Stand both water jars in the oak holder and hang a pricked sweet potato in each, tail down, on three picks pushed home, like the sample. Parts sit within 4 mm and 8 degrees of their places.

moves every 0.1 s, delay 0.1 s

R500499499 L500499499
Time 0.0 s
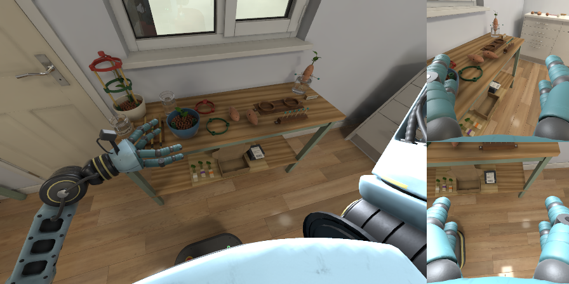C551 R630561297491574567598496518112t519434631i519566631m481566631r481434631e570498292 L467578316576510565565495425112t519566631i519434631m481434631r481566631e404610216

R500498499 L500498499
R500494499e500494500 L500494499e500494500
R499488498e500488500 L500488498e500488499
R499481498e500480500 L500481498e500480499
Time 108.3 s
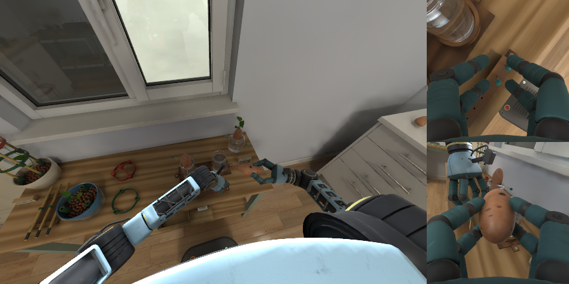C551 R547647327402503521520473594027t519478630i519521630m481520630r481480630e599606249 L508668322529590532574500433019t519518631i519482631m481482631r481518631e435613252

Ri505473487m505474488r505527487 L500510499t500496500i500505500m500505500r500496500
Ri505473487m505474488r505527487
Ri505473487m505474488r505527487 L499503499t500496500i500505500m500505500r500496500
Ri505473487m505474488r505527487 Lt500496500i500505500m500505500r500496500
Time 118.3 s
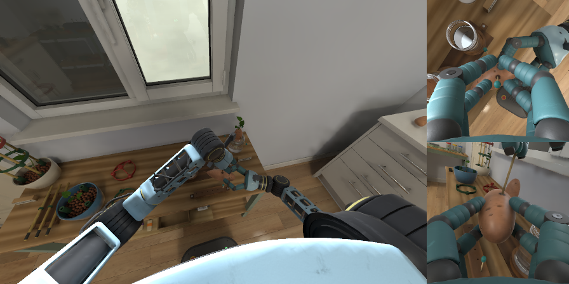C551 R515647320402503521520474594026t519478630i519521630m481520630r481480630e591611243 L512624324528591529574499433000t519508631i519492631m481486631r481515631e440604266

L500495498i500503500m500505500r500495500
L499493498m500503500r500494500
L499492498t500497499i500506498m500505498r500495498
L499491499t500496498i500507497m500506497r500495497
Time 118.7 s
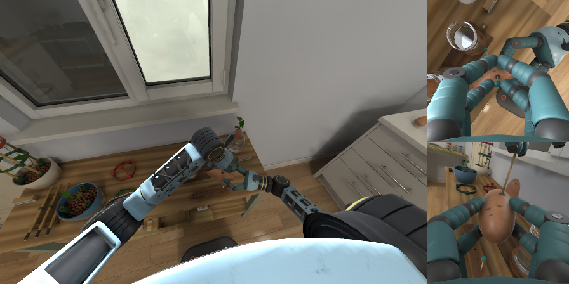C551 R515647320402502521520474594026t519478630i519521630m481520630r481480630e591611243 L512623323528591529574499433000t519506632i519493632m481488632r481511632e440603266

L499490499t500495498i500508497m500507497r500494497
L497489497r500496498e498495505
L496488495
L496492495
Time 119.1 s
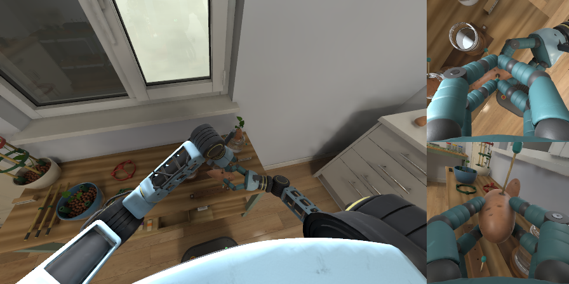C551 R515647320402503521520474594026t519478630i519521630m481520630r481480630e591611243 L512620323528591529574499433000t519506631i519494632m481493630r481507630e439602268

Lt500496498i500507497
hold
L499499498i500506497
hold
L499498498t500497498
Ri501472487m501474488r501527487 L498494498t500501499i500501498m500499500r500501500
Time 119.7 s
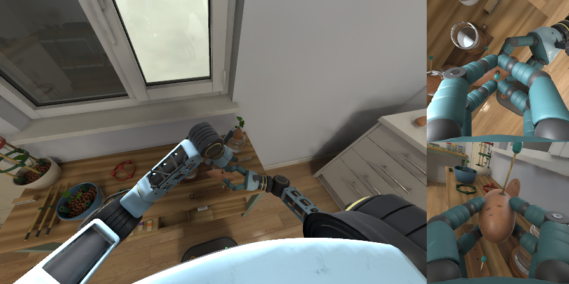C551 R515647320402503521520474594026t519478630i519521630m481520630r481480630e591611243 L511618322528591529574499433000t519506631i519494632m481493630r481507630e439602268

R501499499499500500500i501472487m501474488r501527487 L497491497t500508500i500493499m500493501r500507501
R508499501491500502500i501472487m501474488r501527487 L495497493t500513500i500487500m500490501r500511501
R518499503481501504500i501472487m501474488r501527487 L492508487m500491501r500510501
R527500505467501508500i501472487m501474488r501527487 L488525481t500506500
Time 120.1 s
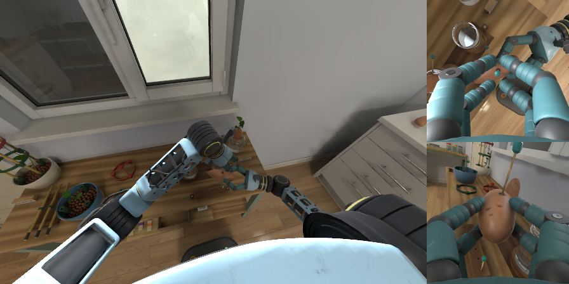C551 R517647320402503521520479596026t519478630i519521630m481520630r481480630e593610244 L510617321528591529574499433013t519515631i519486631m481486631r481514631e438603267

R533500506456501511500t499520492i501470485m501472486r501529486 L486539477
R536500507448501513500t499523491i501467483m501468484r501533483 L486552476
R536499507444501513500t499525489i501463479m501465480r501536480 L489560478
R535499507441501513500t499527488i501462478m501464479r501537478e512491510 L497563487501501499500t500499500i500501500e486514473
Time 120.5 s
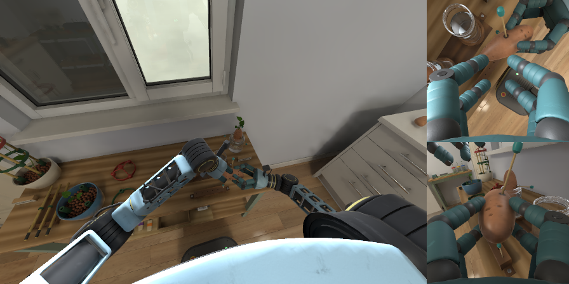C551 R529647323402502521520533592026t519478630i519521630m481520630r481480630e599606248 L506631314528591530574499433022t519519631i519481631m481482631r481518631e431610257

R534499506441501514500i501462477m501464478r501537478e505496506 L506562499502501499500e497509483
R533499506440501514500i501462477m501464478r501537478e501499505 L516556513503500499500e512504496
R534500506441501514500i502462477m502464478r502537478e501499507 L522550524503500499500
R535500507443500513500i502462477m502464478r502537478e501500509 L523541527
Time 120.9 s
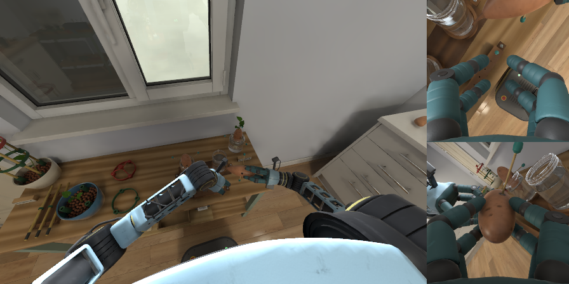C551 R541647325402501521511588547026t519479630i519521630m481519630r481480630e601604251 L509652315529591531574500433020t519518631i519482631m481482631r481518631e433612253

R536500507447500512500i502462477m502464478r502537478e502499511 L519534523
R532499506457500510500i502462477m502464478r502537478e500500510 L511525514
R525498504468500508500i502462477m502464478r502537478e500500509 L505517507
R515498502482500505500i502462477m502464478r502537478e499501506 L501509502
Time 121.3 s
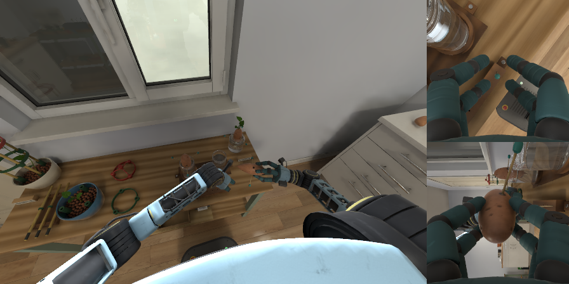C551 R553648328402500521498599489026t519479630i519521630m481519630r481480630e601604253 L514664322529590532574500433020t519518631i519482631m481482631r481518631e439611256

R506499500492500502500i502462477m502464478r502537478
Rt498524490i502465481m502466482r502534482
Rt498518493i502472487m502474488r502527488
Ri502472487m502474488r502527488
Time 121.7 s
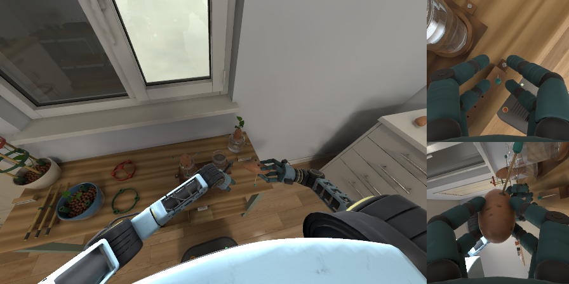C551 R556647328402500521495597477026t519478630i519521630m481520630r481480630e601604254 L515666323529590532574500433020t519518631i519482631m481482631r481518631e440611256

Ri502472487m502474488r502527488
Ri502472486m502473487r502527487
Ri502472486m502473487r502527487
Ri502472487m502473488r502527488
Ri502472487m502473488r502527488
R498498498i502472487m502473488r502527488
Ri502472486m503473487r503527487
Ri503472486m503473487r503527487
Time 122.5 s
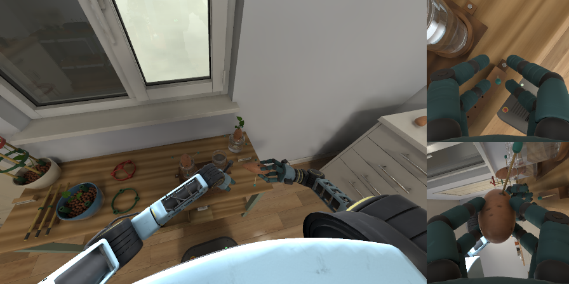C551 R555647328402500521495597477026t519478630i519521630m481520630r481480630e601604254 L515666323529590532574500433020t519518631i519482631m481482631r481518631e440611256

Ri503472486m503473487r503527487
R500499499i503472486m503473487r503527487
Ri503472486m503473487r503527487
Ri503472486m503473487r503527487 L499503498
R499499499i503472486m503473487r503527487 L500508498
Ri503472487m503473487r503527488 L500512498
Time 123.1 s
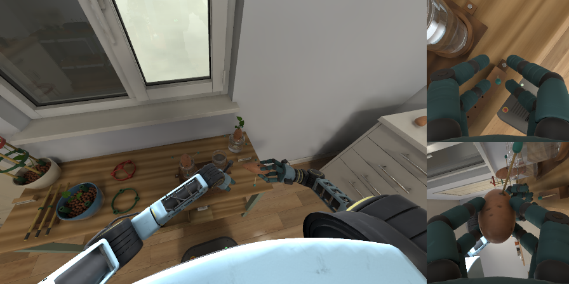C551 R556647328402500521495597477026t519478630i519521630m481520630r481480630e601604254 L515666323529590532574500433020t519518631i519482631m481482631r481518631e440611255

Ri503472487m503473487r503527488 L500512499
Ri503472487m503473487r503527488 L500510499t500495500i500506500m500505500r500495500
Ri503472487m503473487r503527488 L500507499
Ri503472487m503473487r503527488 Lt500495500i500506500
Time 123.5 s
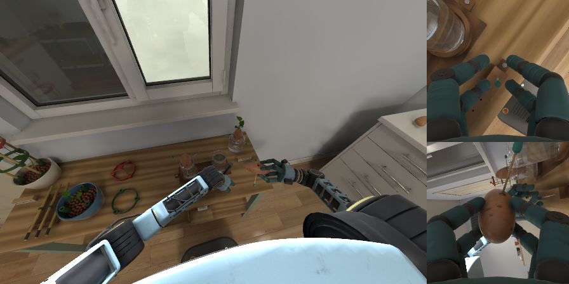C551 R555647328402500521495597477026t519478630i519521630m481520630r481480630e601604254 L515670323529590532574500433015t519516631i519484631m481484631r481516631e441612255

Ri503472487m503473487r503527488 Lt500495500i500506500m500505500r500495500
Rt499518494i503472487m503473487r503527488 Lt500495500i500506500m500505500r500495500
Ri503472487m503473487r503527488 Lt500495500i500506500m500505500r500495500
Ri503472487m503473487r503527488 Lt500495500i500506500m500500499r500501500
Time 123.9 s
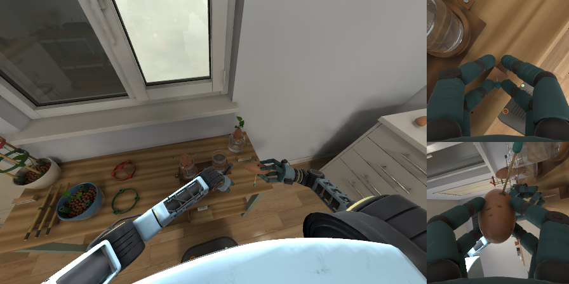C551 R555647328402500521495597477026t519478630i519521630m481520630r481480630e601604254 L515671323529590532574500433004t519510631i519490631m481488631r481512631e441612255

Ri503472487m503473487r503527488 L499500499t500497500i500502499m500502499r500498499
R494499498i503472487m503473487r503527488 L499495499t500498498i500505497m500507497r500493497
R486499496i503472487m503473487r503527488 L499486498t500498498
R474499493i503472487m503473487r503527488 L499476498
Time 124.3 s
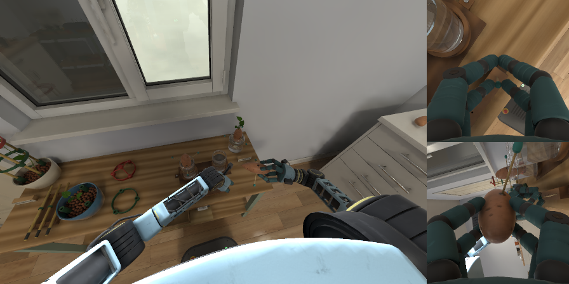C551 R555647328402500521495597477027t519478630i519521630m481520630r481480630e601604253 L515670323529590532574500433000t519507631i519494631m481489631r481512631e441612255

R464499490i503472487m503473487r503527488 L498471496
R457499488i503472487m503473487r503527488 L494470491m500506498
R454499488t499521492i503468484m503469484r503530485 L488473481
R453499488t499524490i503465481m503466481r503534482 L480474470e472504487
